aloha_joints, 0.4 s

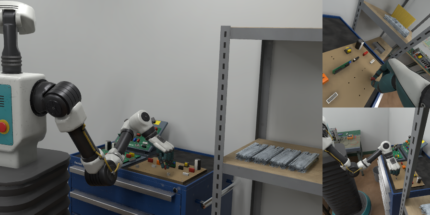R joints 22 12 97 -28 -110 74, 450 -402 42, 6 -1 -100, 3 -100 1, 0, tips 15 38 125, 16 58 126, 7 44 68, -10 41 61, -21 40 55. Torso joints 452. Base. Camera -1122 -925 590, 93 32 -18, 33 -94 3
[0.377, 0.202, 1.694, -0.492, -1.913, 1.290, 0.00, 0.015, 0.038, 0.125, 0.016, 0.058, 0.126, 0.007, 0.044, 0.068, -0.010, 0.041, 0.061, -0.021, 0.040, 0.055, 0.452, 0.000, 0.000, 0.000]

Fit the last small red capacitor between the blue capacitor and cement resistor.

[0.392, 0.244, 1.651, -0.469, -1.859, 0.886, 0.00, 0.017, 0.042, 0.123, 0.017, 0.053, 0.125, 0.007, 0.044, 0.069, -0.010, 0.041, 0.060, -0.021, 0.040, 0.055, 0.452, 0.000, 0.000, 0.000]
